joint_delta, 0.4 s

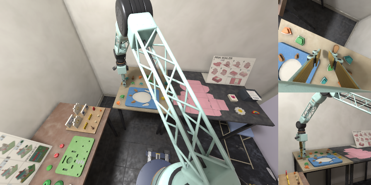R joints -32 59 78 0 44 -75, 815 486 825, -3 -1 -100, 96 28 -3, 37. Torso joints 156. Base. Camera 57 221 1582, 65 9 -76, 14 -99 0

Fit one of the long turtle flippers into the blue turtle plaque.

R497542404498536510500 B500500500
